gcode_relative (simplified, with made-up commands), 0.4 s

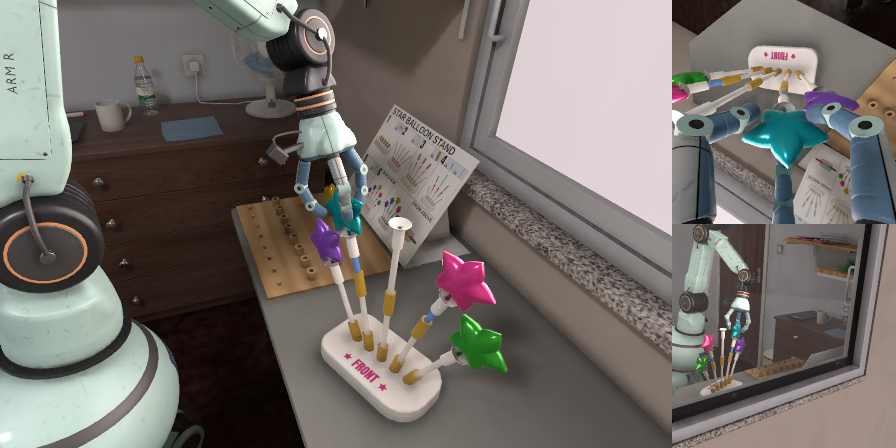R 315 -200 298, -2 -35 -94, 60 74 -29, 54, tips 0 -36 146, 29 17 146, -32 17 147. Base. Camera -148 -546 652, 66 51 -56, 62 -78 3

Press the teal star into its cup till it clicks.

G91 G1 X0.4 Y-0.3 Z-0.5 A0.0 B0.0 C0.0 S68.8
M100 (thumb) 0.0 -2.7 0.4
M100 (index) 2.9 1.0 0.6
M100 (middle) -1.3 1.3 0.4
